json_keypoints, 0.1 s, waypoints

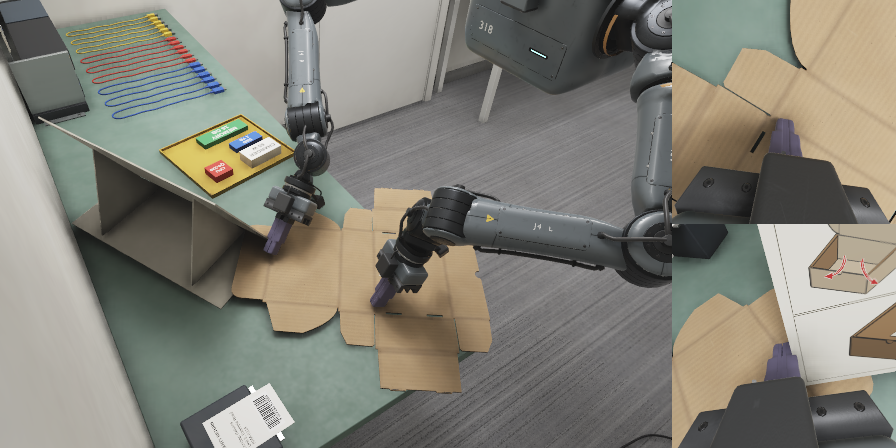R 604 -66 860, 68 34 -65, 44 -90 0, 0. L 481 151 840, 37 -9 -92, -23 -97 0, 0. Base. Camera 891 580 1622, -41 -59 -70, -84 54 3
{"right": {"points": [522.8, -106.6, 937.9, 599.8, -57.2, 859.7, 608.7, -75.1, 859.6]}, "left": {"points": [436.2, 161.3, 951.0, 478.8, 141.3, 840.1, 483.4, 160.8, 840.2]}, "base": [0.0, 0.0, 0.000]}

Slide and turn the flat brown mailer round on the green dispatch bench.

{"right": {"points": [523.0, -106.8, 937.6, 598.8, -55.1, 859.2, 609.9, -77.5, 859.1]}, "left": {"points": [436.1, 161.1, 949.9, 478.8, 141.0, 839.1, 483.4, 160.7, 839.1]}}
